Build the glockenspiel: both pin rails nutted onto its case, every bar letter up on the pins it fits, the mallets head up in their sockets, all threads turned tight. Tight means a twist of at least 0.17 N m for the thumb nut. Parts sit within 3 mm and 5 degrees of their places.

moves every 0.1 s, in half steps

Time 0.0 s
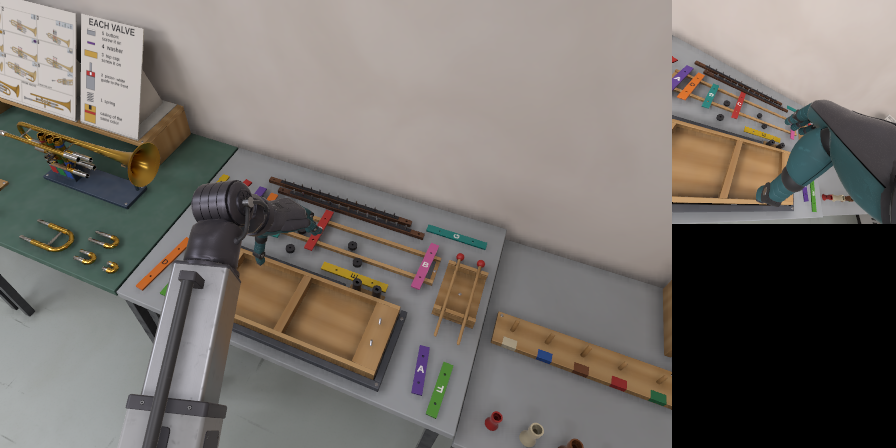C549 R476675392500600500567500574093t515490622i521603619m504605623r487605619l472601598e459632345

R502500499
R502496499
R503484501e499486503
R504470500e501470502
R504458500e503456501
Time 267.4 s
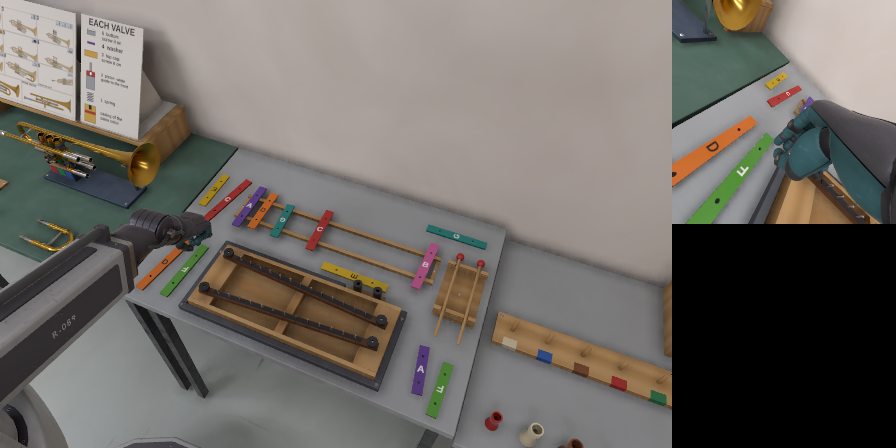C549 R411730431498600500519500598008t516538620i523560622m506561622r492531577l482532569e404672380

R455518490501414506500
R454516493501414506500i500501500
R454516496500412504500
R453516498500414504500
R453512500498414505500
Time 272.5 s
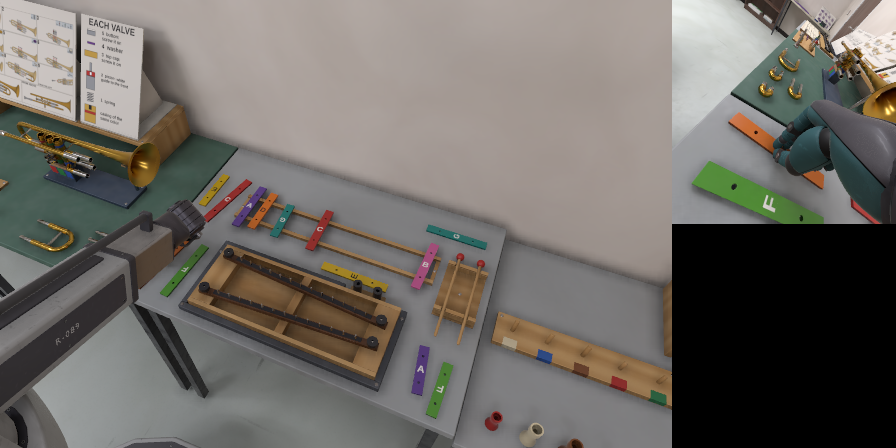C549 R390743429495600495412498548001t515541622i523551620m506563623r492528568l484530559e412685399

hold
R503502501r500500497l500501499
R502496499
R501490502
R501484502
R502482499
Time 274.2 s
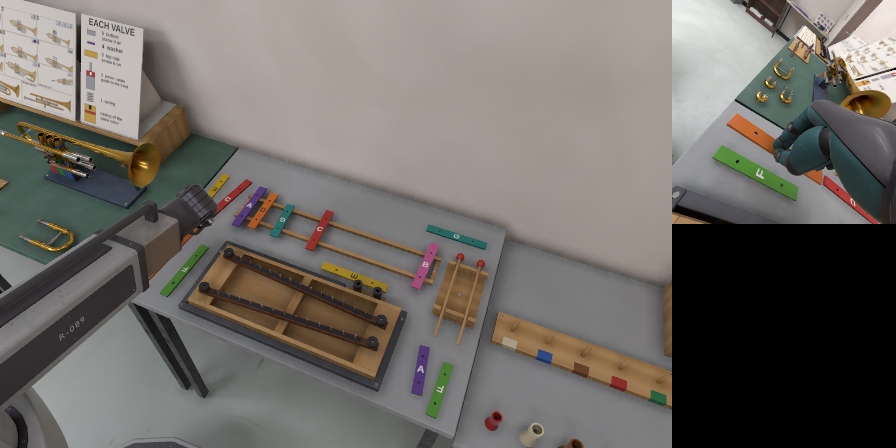C549 R400727425495600495412498547000t514542622i523551620m506564623r492528565l483531557e422671395

R587484469503494501500
R589490468501494502500
R591490467501494502500
R591490467503494501500
R591492467503494501500
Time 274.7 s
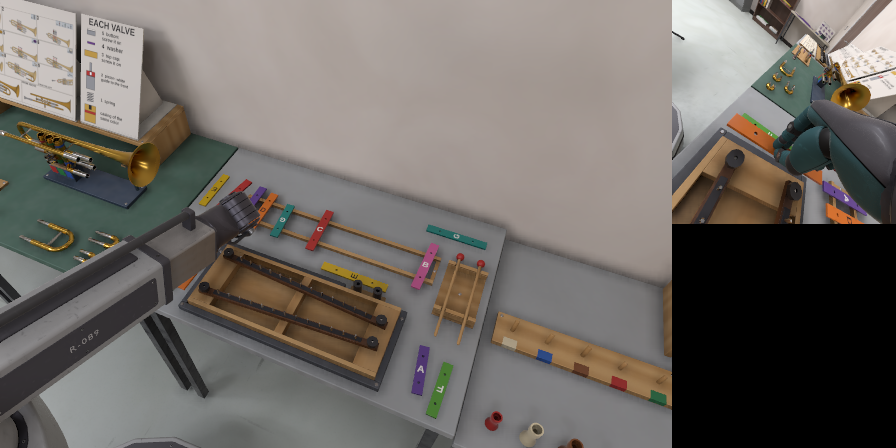C549 R425723416493600499410495542000t514542622i523551620m506564623r492528565l483531557e442669388

R590496470500494500500
R590508470500494500500
R582518472500494500500
R551514482
R521506492
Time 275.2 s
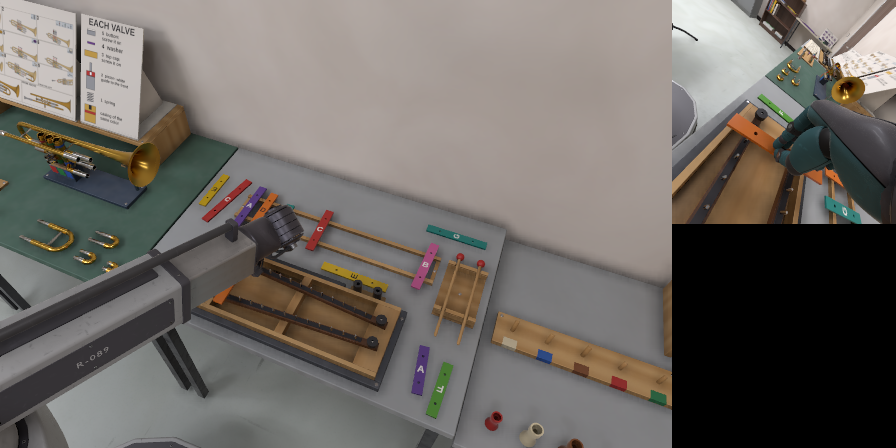C549 R445725409492600499408493538000t514542622i523551620m506564623r492528565l483531557e460671384

hold
hold
hold
R504504494502502495500
R506508488503504492500
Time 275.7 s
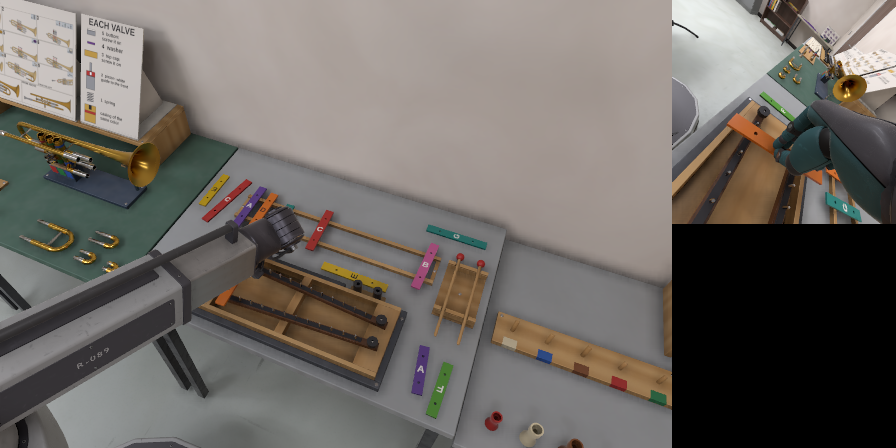C549 R445726408495600500408496539000t514542622i523551620m506564623r492528565l483531557e459671383

R504506489502504495500
hold
hold
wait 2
R499500503497502499500
R497500504
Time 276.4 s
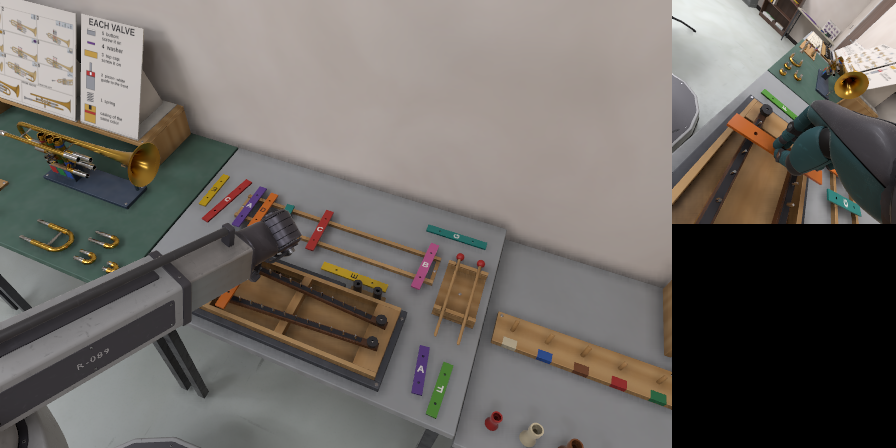C549 R445726407497600500409497541000t514542622i523551620m506564623r492528565l483531557e458671381

hold
hold
R502502499
R502506499
R502508499
R502508499
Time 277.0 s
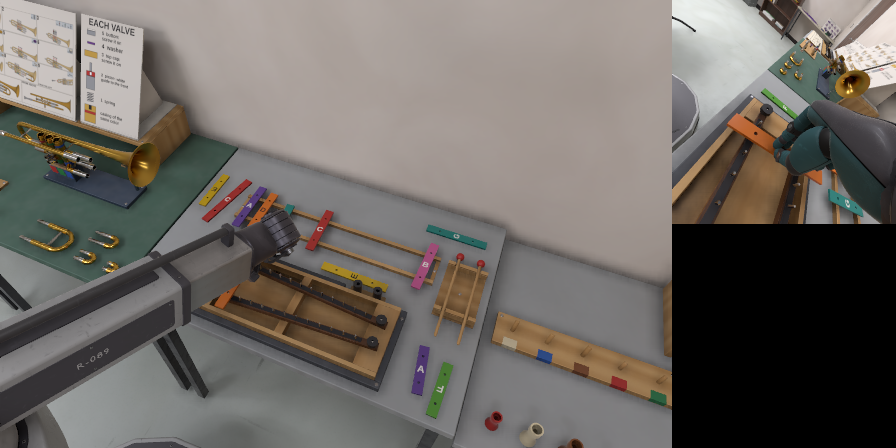C549 R445727407497600499409498541000t514542622i523551620m506564623r492528565l483531557e458672382

R502506499
R503506501
R503504501
hold
hold
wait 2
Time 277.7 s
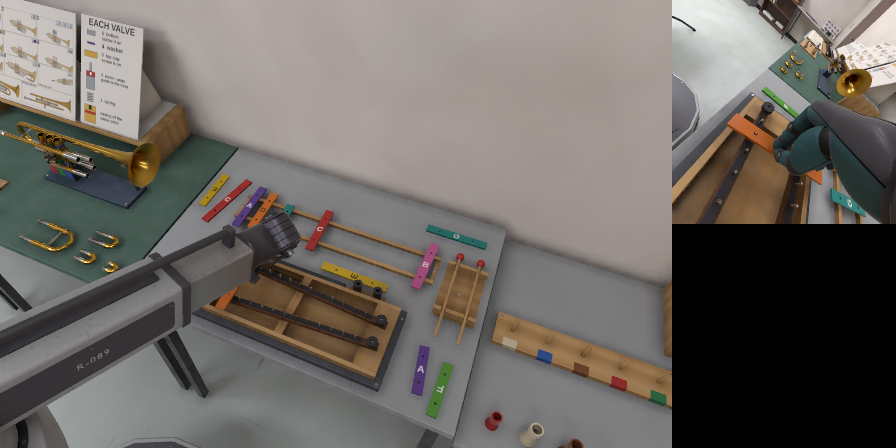C549 R445728408497600499409498541000t514542622i523551620m506564623r492528565l483531557e458673382

R502506499
R502512499
hold
hold
R500500500
hold
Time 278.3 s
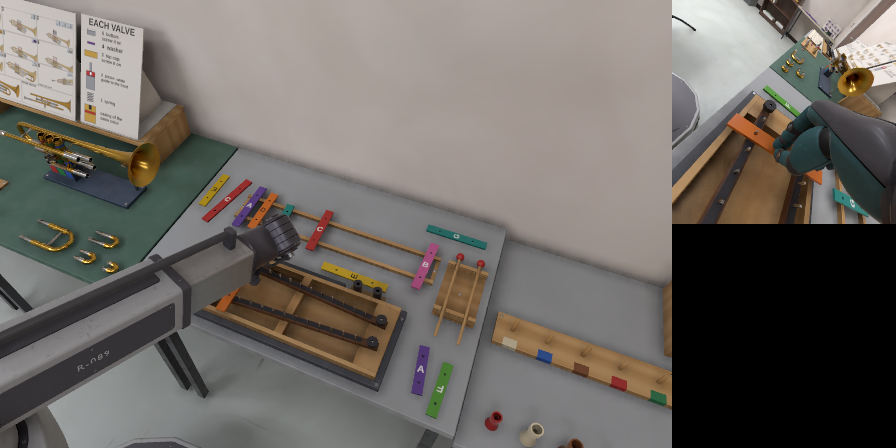C549 R445730407497600499409498541000t514542622i523551620m506564623r492528565l483531557e458674382

hold
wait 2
Rt502511495i499500500m499492497r499501500l500500502
Rt501502498i500505501m500495498r499501505l500500506
Rt501493500i501511503m500499499r499503508l500501510
Rt501489500i501512502m500500499r500502509l499501510
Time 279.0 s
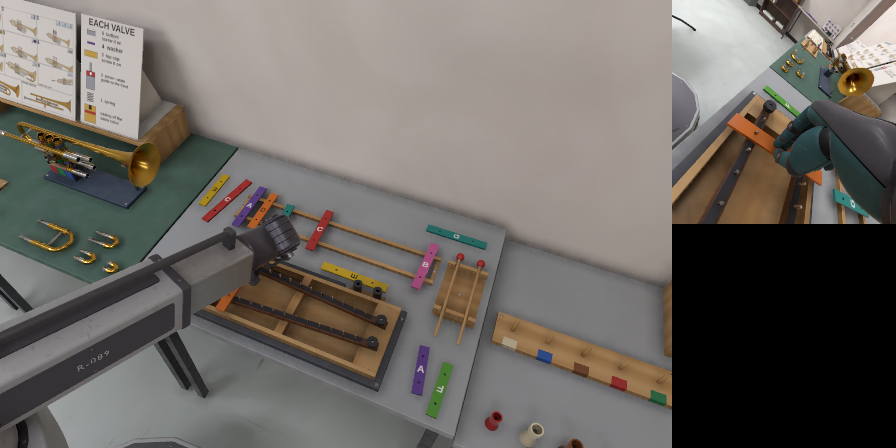C549 R445730407497600499409498541004t515540621i523556621m506563623r492529570l483531562e458674382

Rt500490501m500501500
Rr500501503l500500504
Rt500498500r500501503l500501503
hold
hold
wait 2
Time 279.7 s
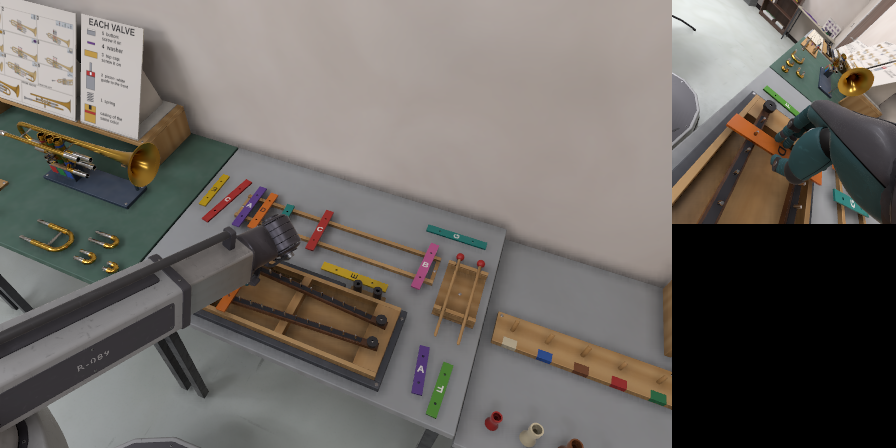C549 R445730407497600499409498541018t515531622i524564623m506564623r492531578l482533570e458674382

hold
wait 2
R499484503
R491470504
R461478516498502501500
R430498529
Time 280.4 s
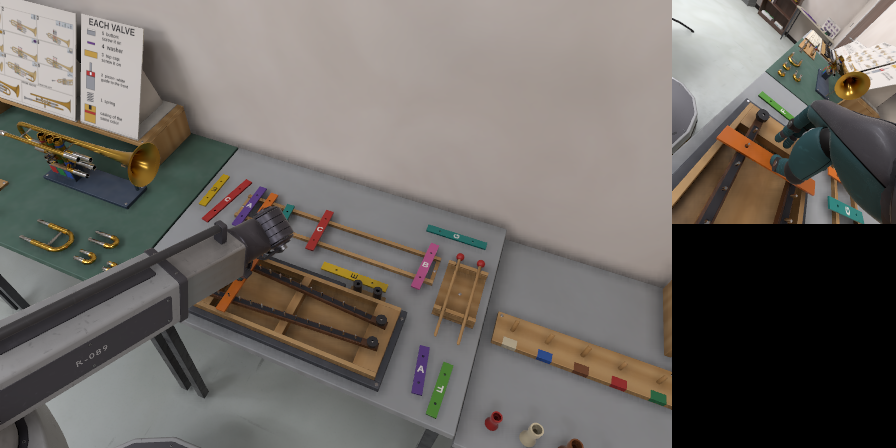C549 R439726410497600498409498542018t515531622i524564623m506564623r492531578l482533570e454671383

R410512539498502501500
R405516539498502501500
R405520539496502502500
R405522539496502502500
R405528539498502501500
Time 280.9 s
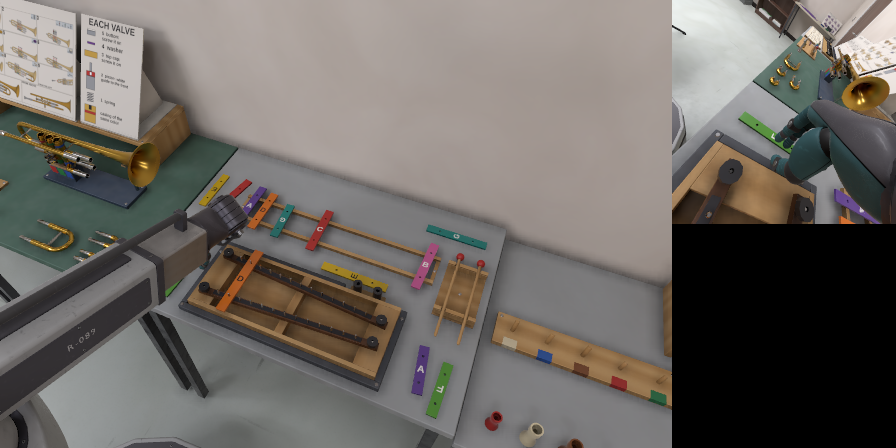C549 R417731419497600495410499543018t515531622i524564623m506564623r492531578l482533570e434674392

R414530534498502501500
R448520521
R482508509
hold
hold
hold
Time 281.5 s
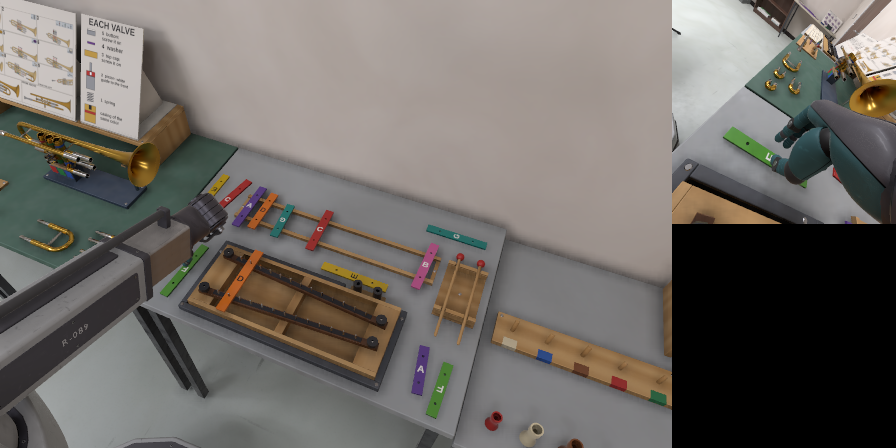C549 R405735424497600494410500544018t515531622i524564623m506564623r492531578l482533570e424678396

R500514500503500501500
R498526501504502503500
R498534501
R501532502
R501526502
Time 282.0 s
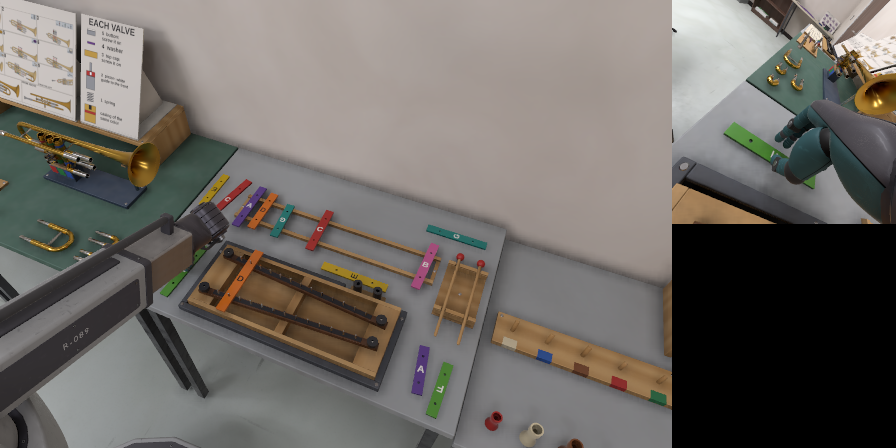C549 R404741424496600496410498544018t515531622i524564623m506564623r492531578l482533570e424683396

R502520499
R502510499
hold
Rt500499501
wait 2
Rt500501501i500495499m500496500
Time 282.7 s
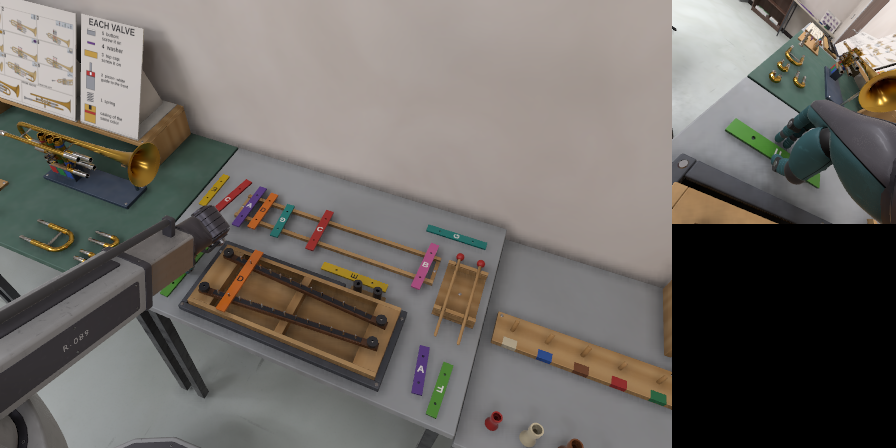C549 R404743424496600496411498545017t515532621i524564623m506564623r492531578l482533570e424685396

Rt500503501i500493499m500495500
Ri500495499m500495500
Rt500504500m500495500
Rt500505500i500496499m500499500
Ri500495499
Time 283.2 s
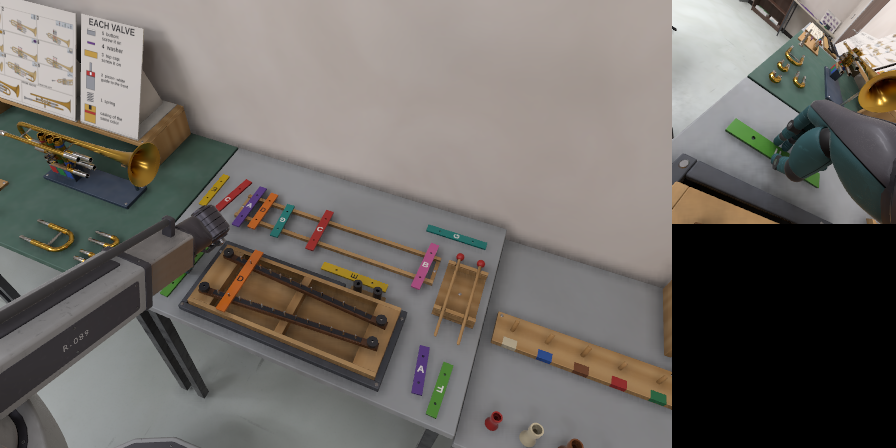C549 R404743424496600496410498545009t515533622i524556622m507559623r492531578l482533570e424685396

Rt500506500
Rt500507499i500497499
Rt500502500i500499500m500499500
Rt501506498i499498500m500496499r500500498
Rt502510496i499496499m499494498r500499496l501499497
Rt502514494i499495498m499493497l502499496
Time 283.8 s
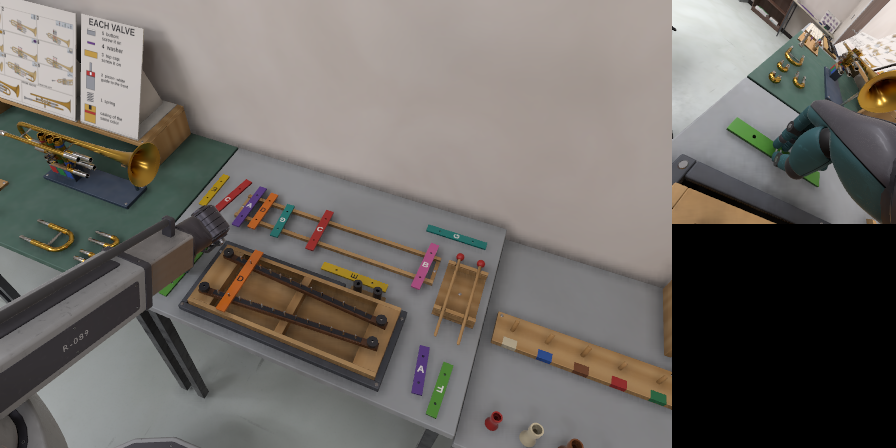C549 R404743424496600496411498545003t515536622i523551620m507558623r492531577l482532569e424685396

Rr500499496
R503506501r500499496l502500496
Rr500499496l501499496
Rr500499496l501499496
Rr500499496l501499496
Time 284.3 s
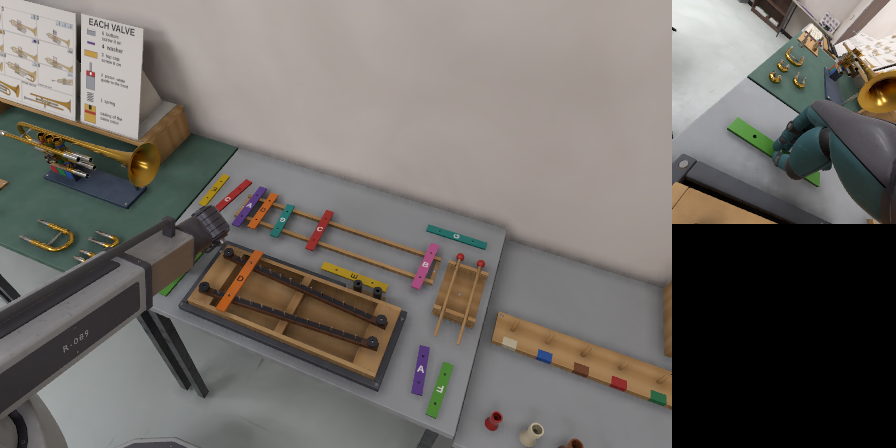C549 R404743424495600496410498544001t514537622i523548619m506559623r492530572l483531563e424685396

Rr500499496l501500496
Rr500499496
Rr500499496l500500498
R501504502
Rr500500497l500500499
R503502501
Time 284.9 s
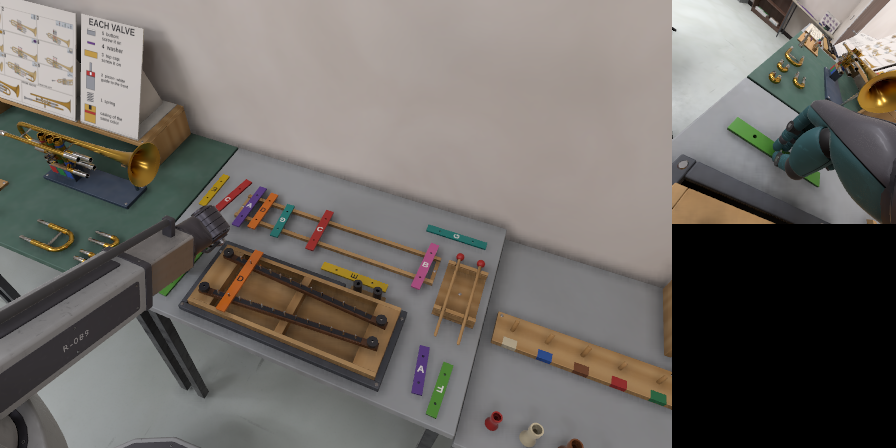C549 R404743424495600496410498545001t514537622i523548619m506559623r492528566l483530557e424685396

R503498501
R503494501
R502488499r499501498
R502482499
R502484499
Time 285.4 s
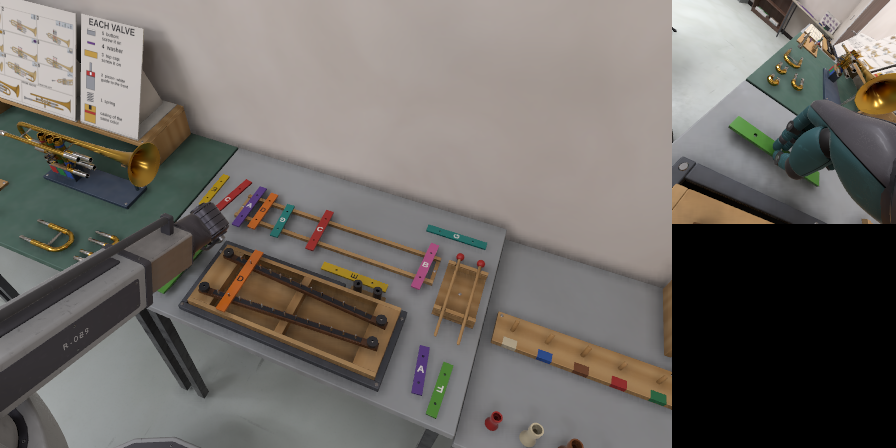C549 R404740424496600496410498544001t515538621i523548619m506560624r492529565l483531557e424683396

hold
hold
hold
R513470496501504502500
R525440492501512502500
R536422487500520500500
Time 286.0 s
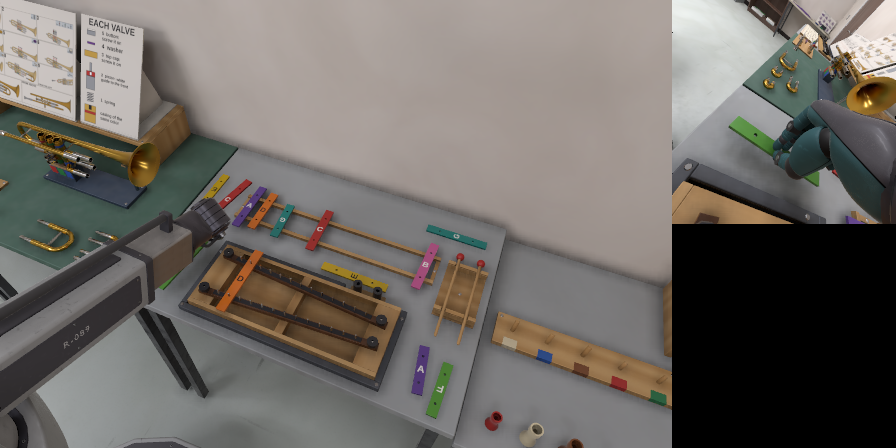C549 R406734424495600497412497548001t515538621i523548619m506560624r492529565l483531557e425677394

R542424486500526500500
R545442487502540499500
R543466488502554499500
R545486492500566500500
R547496497500572500500
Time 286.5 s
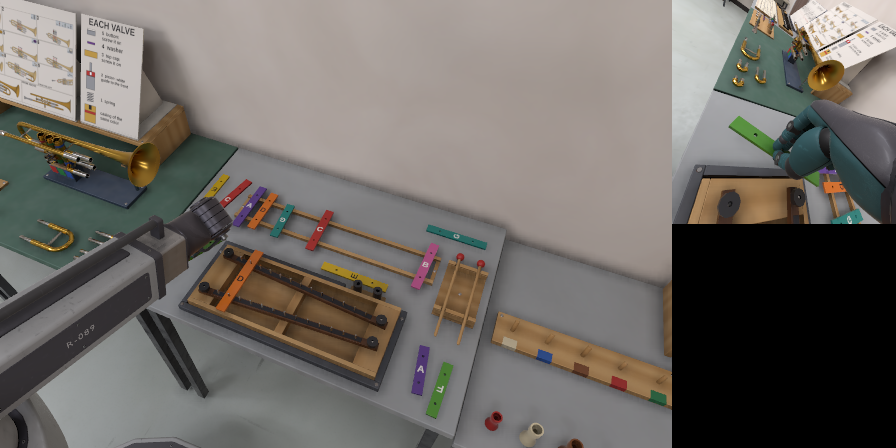C549 R417721421494600499438497578001t515538621i523548619m506560624r492529565l483531557e428666381

R553500504502574499500
R556500511504576498500
R560502518501576497500
R560502522501574497500
R557502521503574496500
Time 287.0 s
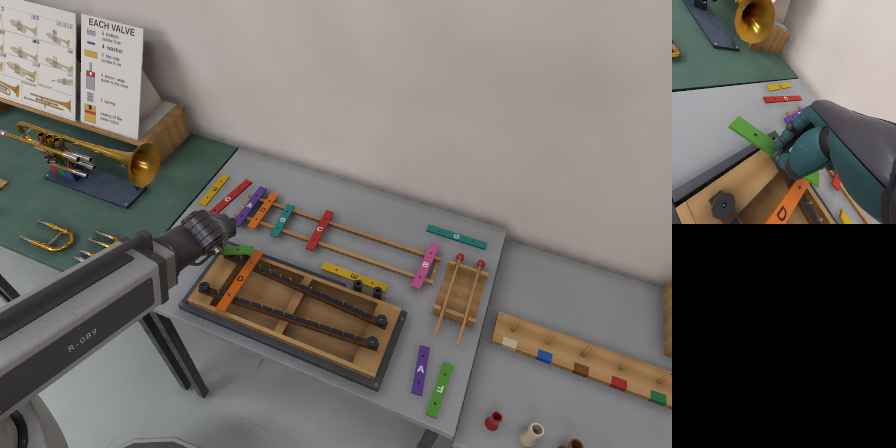C549 R431721424495600503501497600001t515538621i523548619m506560624r492529565l483531557e426666374

R553502517501576497500
R546500509501576497500
R541500502501574497500
R535500490501574497500
R531500481500576496500
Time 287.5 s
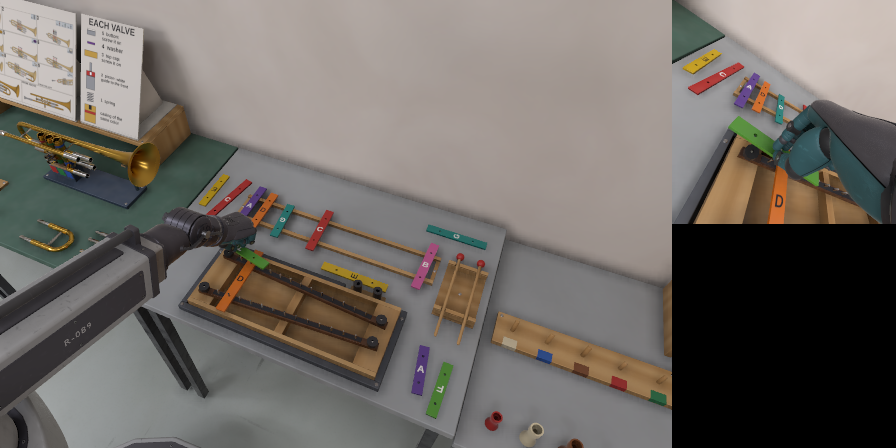C549 R443721425498600506563497578001t515539621i523548619m506560624r492529565l483531557e419666376

R527500469500576496500
R526500461500576496500
R524502453498576496500
R525504450498576496500
R528506453498576496500
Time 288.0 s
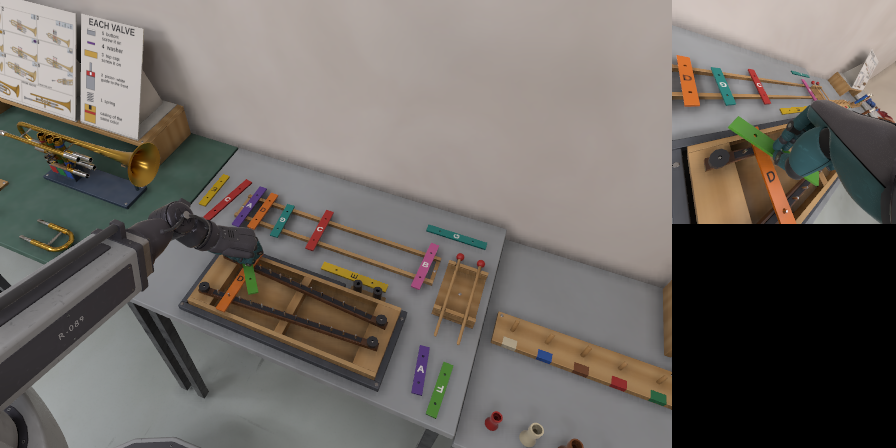C549 R449722414504600506598495521001t515538621i523548619m506560624r492529565l483531557e412666380

R533510458496576497500
R538514464497576499500
R538516473497572499500
R526510485497546499500
hold
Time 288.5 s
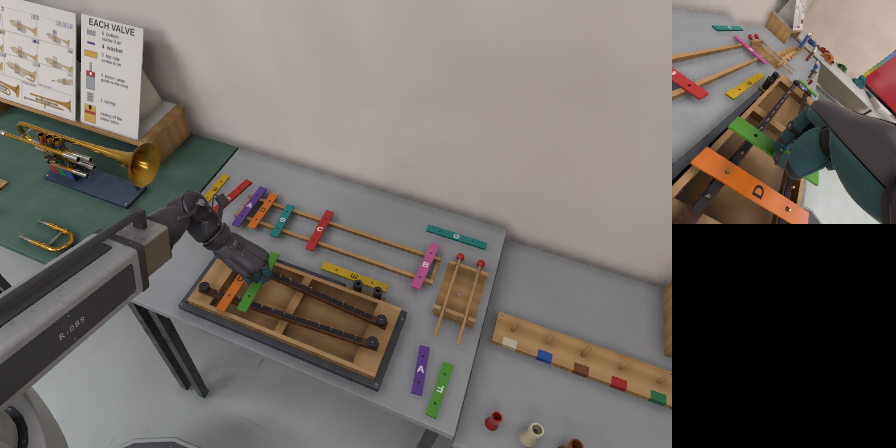C549 R457724406507600502592495462001t515539621i523548619m506560624r492529565l483531557e418669390

hold
hold
R503502501498500501500
hold
hold
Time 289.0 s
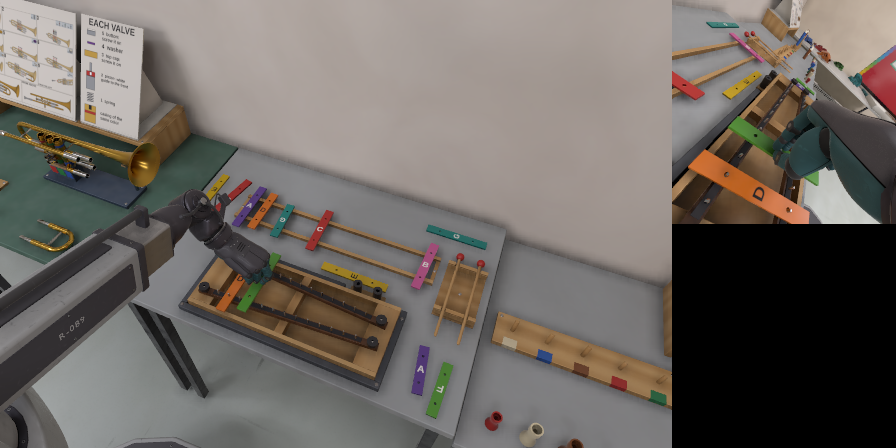C549 R457725406507600501592494461001t515539621i523548619m506560624r492529565l483531557e418670391

hold
R503506496501500502500
R505512496502500504500
R504510498502500504500
hold
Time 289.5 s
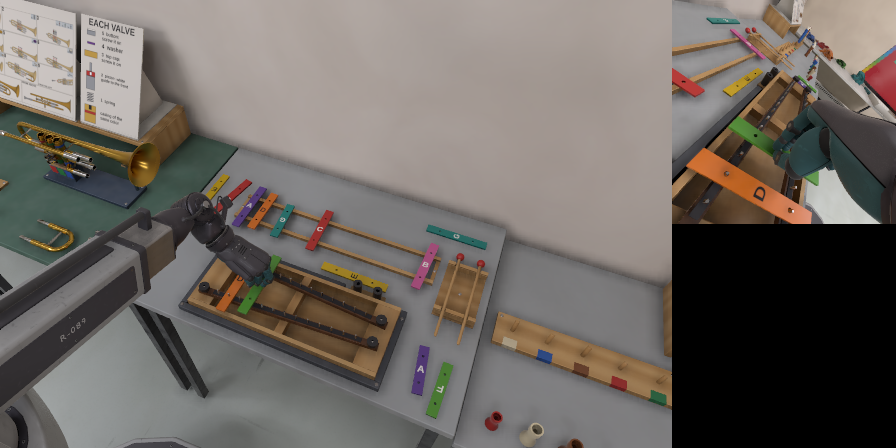C549 R457726405505600501592496461001t515539621i523548619m506560624r492529565l483531557e419671390

R502502499
R502506499
R502508499
R502508499
R502508499
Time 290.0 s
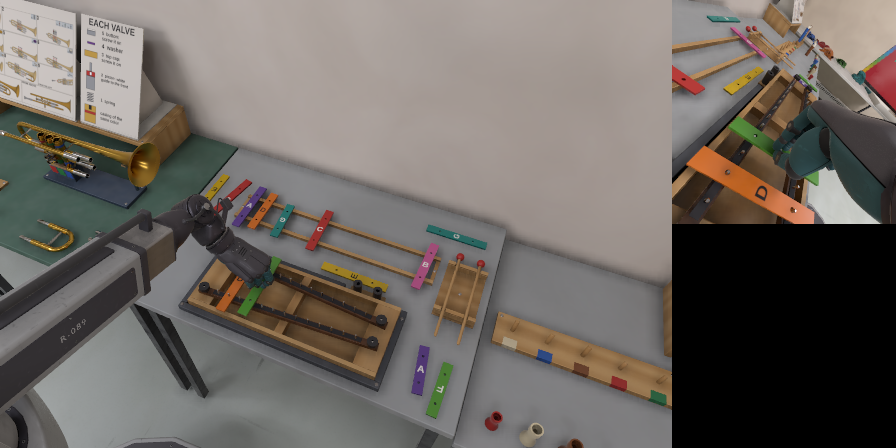C549 R457728405505600502592496461001t515539621i523548619m506560624r492529565l483531557e419672390

R502508499
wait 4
R503500501
hold
hold
hold
R502506499
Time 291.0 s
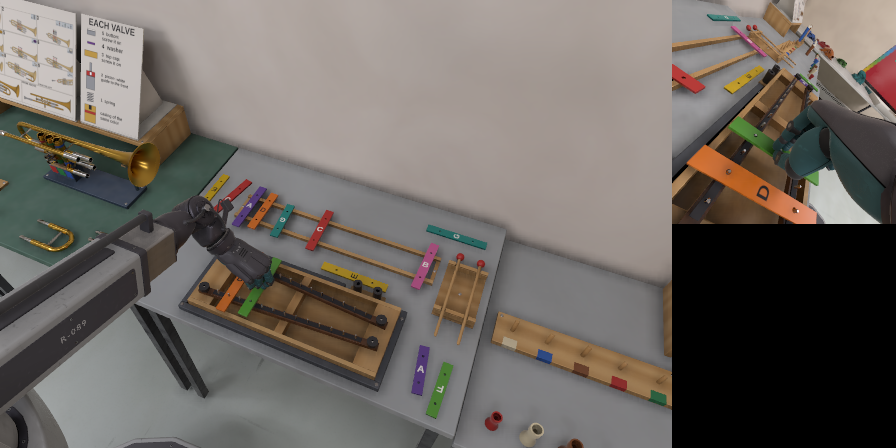C549 R457729405505600501592496461001t515539621i523548619m506560624r492529565l483531557e419673390

R502510499
R502508499
hold
R503500501
hold
Rl500500501
Rt501507497i500503501m500494497r500500502l500500502
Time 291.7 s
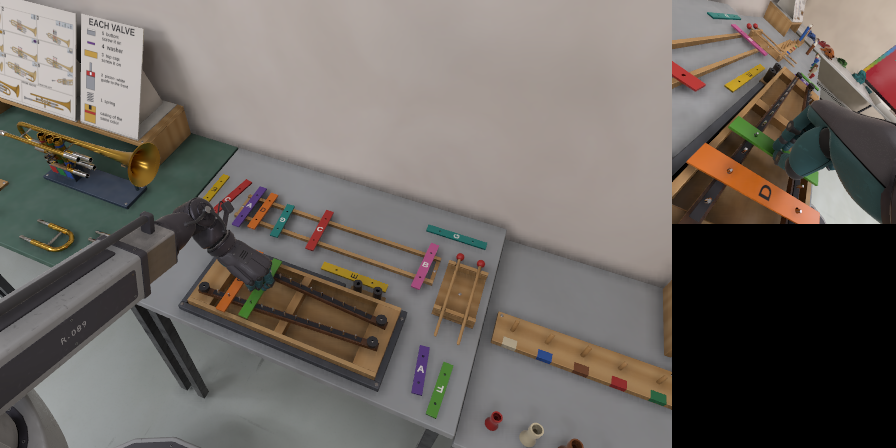C549 R457730405505600501592496461001t515539621i523548619m506560624r492529565l483531557e419674390

Rt501499499i501510503m500499498r500501506l500501509
Rt500493501i502514504m500503499r500500508l500500510
Rt500492501i501512503m500504499r499502510l500501510
hold
Rr500501503l500502504
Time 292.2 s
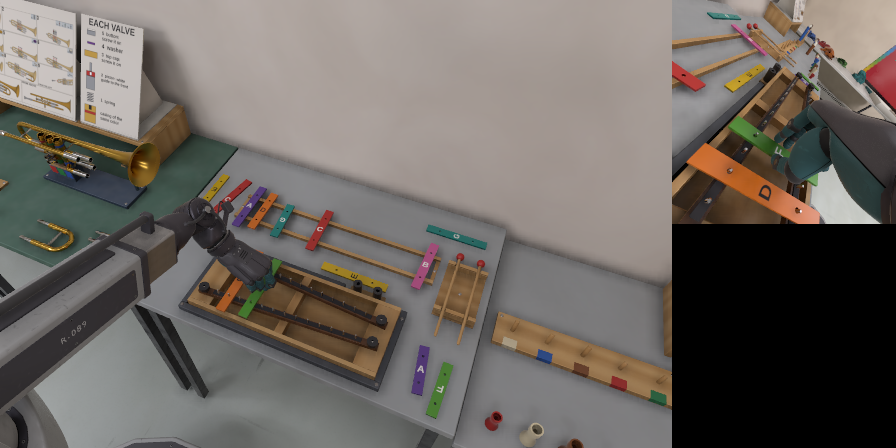C549 R457730405505600501592496461016t515532622i524563623m506564622r491530576l482531567e419674390

Rt500499500r500501501l500501502
Rl500501502
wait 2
R503484505t500497500i500504500m500503500
R504470518t500494500i500506500m500505500
R508476554i500505499
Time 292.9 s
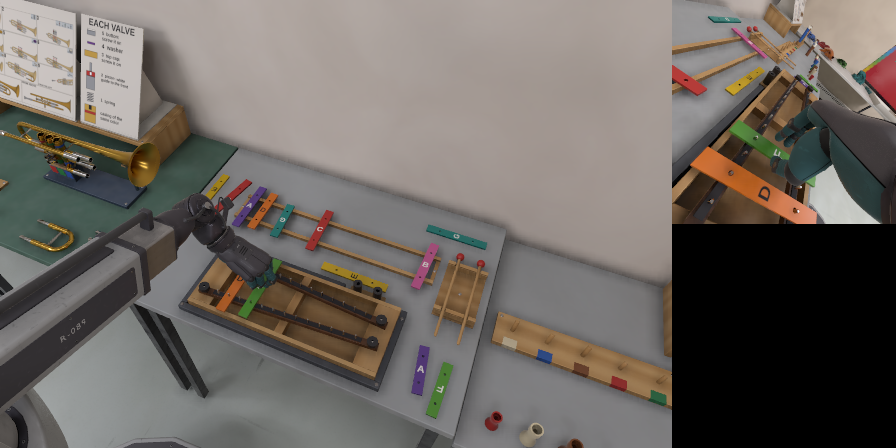C549 R458727407505600502592496461024t515528622i524567624m506567622r491532578l482532570e419671391

R514492589501498502500i500503499
R515502610499496503500
R516504612499496503500
R514504613499496503500
R514504613500494504500
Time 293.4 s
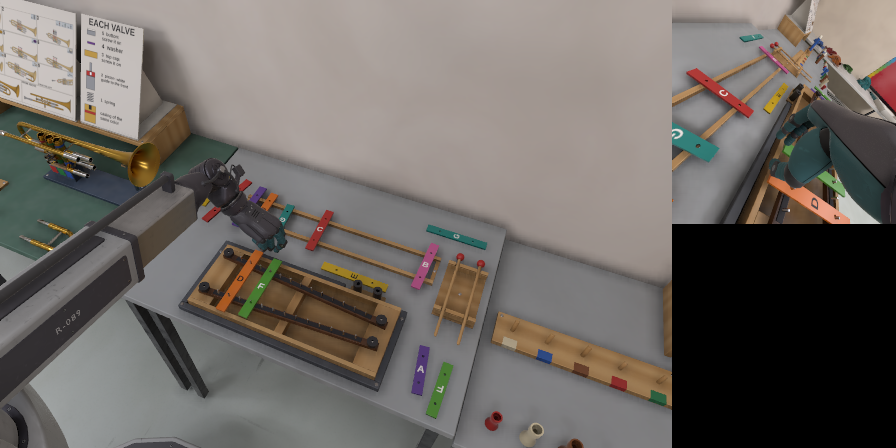C549 R461726433503600500593498463030t515525622i524570623m506570622r491532578l482532570e424672417

R514504613
R517508609501496502500
R515526606501496502500
R514542593501494502500
R507534556501496502500
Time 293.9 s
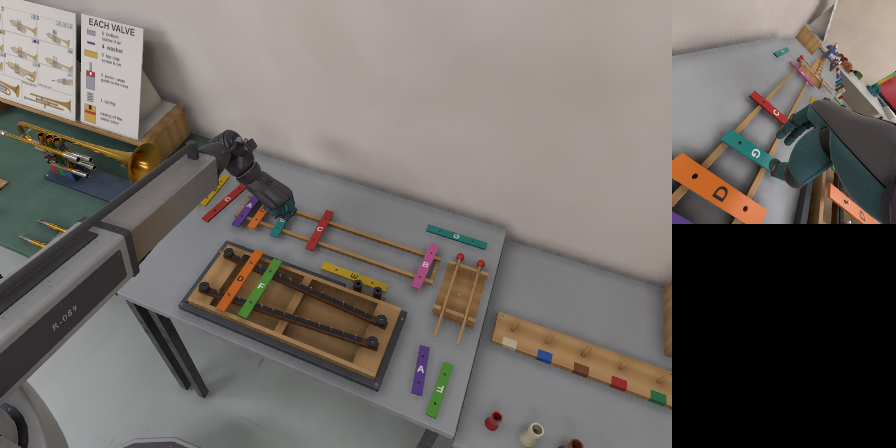C549 R464732462500600499594499467030t515525622i524570623m506570622r491532578l482532570e429677444

R504512518
R502500499
hold
hold
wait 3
R501500497
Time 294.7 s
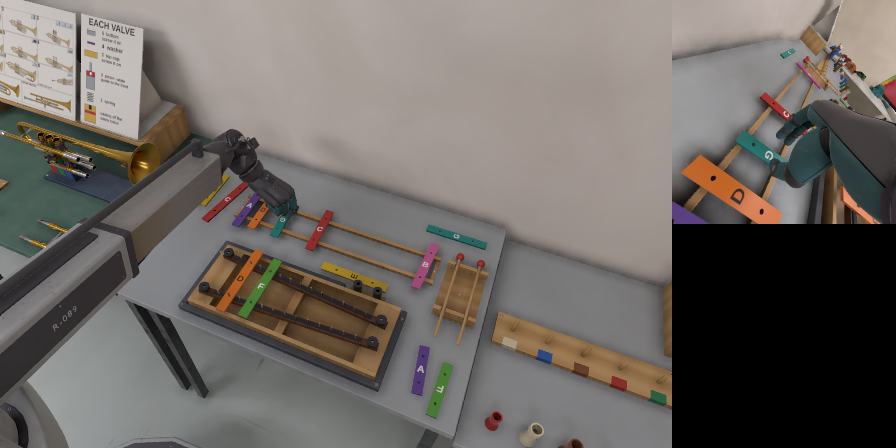C549 R465733464500600500595500468030t515525622i524570623m506570622r491532578l482532570e430678446

hold
hold
hold
R502512499
R502526499501500502500
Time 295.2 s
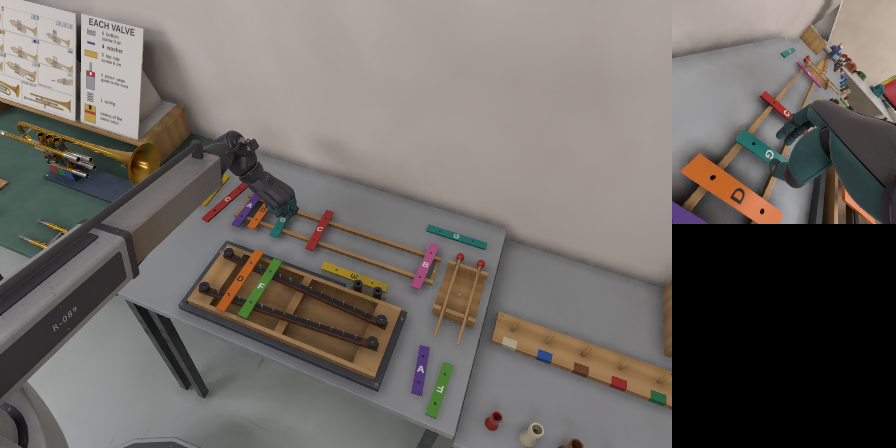C549 R464734464500600500595500468030t515525622i524570623m506570622r491532578l482532570e430679446

R502532499
R502530499
R502526499
R502518499
R502510499
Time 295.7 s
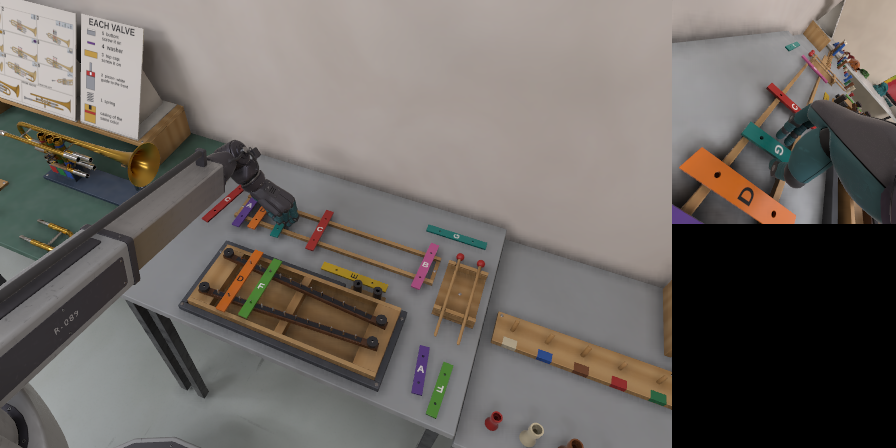C549 R465742464499600500595501468030t515525622i524570623m506570622r491532578l482532570e430685446

hold
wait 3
Rt500504500i500499500m500498500
Rt500505500i500498500m500496500
Rt500505500
Rt500504500i500498500m500496500
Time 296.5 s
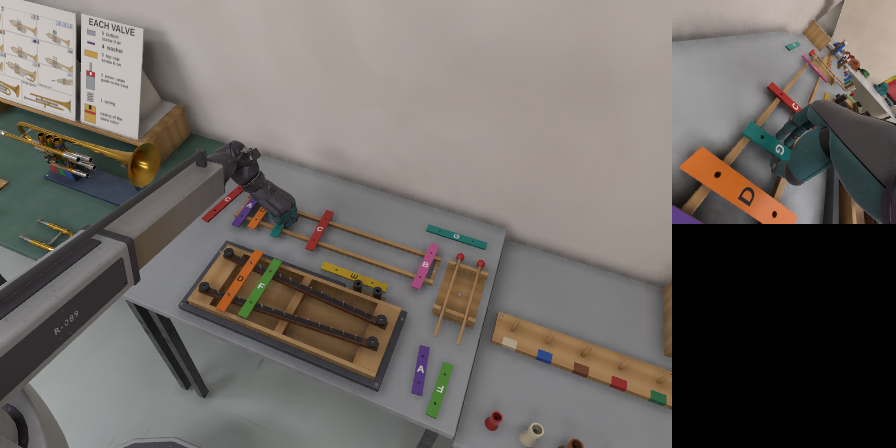C549 R465742464499600500595501468023t515529622i524569623m506566622r491532578l482532570e430685446

Rt500504500i500498500m500496500
Rt500499500m500501500
Ri500498501
hold
Ri500496500
